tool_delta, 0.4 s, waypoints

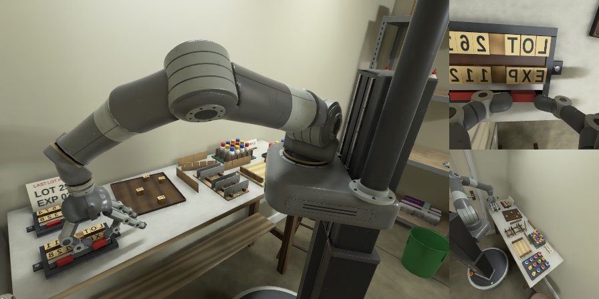R -327 532 543, 7 100 6, 76 -9 64, 28, tips 0 -28 158, 30 114 165, 0 23 160, -30 117 164. Base. Camera 571, 2 39 92, 100 -6 0

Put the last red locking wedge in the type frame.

R499495506490499500496t500501499i500500500m500497499r500503498 B500500500
